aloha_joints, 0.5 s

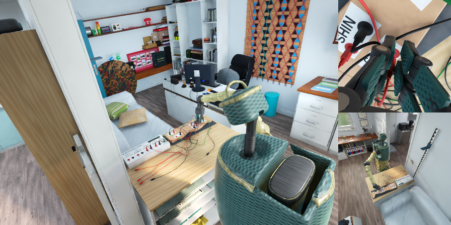R joints 108 47 38 56 142 72 67, 870 -579 900, -5 30 -95, -97 -22 -2, 11. Torso joints 651. Base. Camera -257 654 1954, 69 -54 -48, -66 -74 -13
[1.889, 0.819, 0.662, 0.975, 2.478, 1.259, 1.168, 0.10, 0.651, 0.000, 0.000, 0.000]

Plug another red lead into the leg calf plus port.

[1.881, 0.816, 0.659, 0.979, 2.474, 1.246, 1.172, 0.00, 0.651, 0.000, 0.000, 0.000]
